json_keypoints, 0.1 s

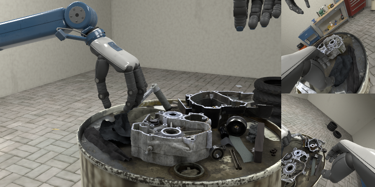R 598 -470 333, 0 0 -100, 100 0 0, 42, tips 21 35 177, 30 99 178, 6 98 178, -18 99 173, -39 103 155. L 647 -125 84, 0 0 -100, -7 100 0, 46, tips 21 -33 176, 30 -100 178, 6 -100 178, -18 -101 173, -39 -104 155. Camera -121 -595 366, 86 44 -27, 46 -89 0
{"right": {"points": [598.5, -470.2, 453.2, 567.1, -470.0, 333.2, 629.5, -470.0, 333.1], "thumb": [21.4, 34.7, 176.7], "index": [29.6, 98.6, 178.0], "middle": [5.9, 98.4, 177.9], "ring": [-17.6, 99.4, 172.7], "little": [-39.3, 102.7, 155.1]}, "left": {"points": [647.2, -125.2, 203.6, 644.5, -92.7, 83.6, 649.4, -158.0, 83.6], "thumb": [21.2, -33.1, 176.4], "index": [29.8, -99.9, 178.1], "middle": [5.7, -100.0, 177.9], "ring": [-17.6, -101.1, 173.2], "little": [-38.8, -104.0, 155.4]}}

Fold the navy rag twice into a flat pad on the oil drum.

{"right": {"points": [598.3, -470.0, 453.2, 567.0, -469.9, 333.2, 629.4, -469.9, 333.1], "thumb": [21.4, 34.4, 176.7], "index": [29.6, 98.5, 177.4], "ring": [-17.6, 99.3, 172.7], "little": [-39.2, 102.5, 155.0]}, "left": {"points": [643.3, -126.5, 210.4, 645.5, -94.0, 90.4, 639.8, -159.6, 90.5], "thumb": [21.3, -32.9, 176.4], "index": [29.8, -100.3, 178.1], "middle": [5.7, -99.5, 177.9], "ring": [-17.6, -101.2, 173.1], "little": [-38.8, -104.2, 155.4]}}
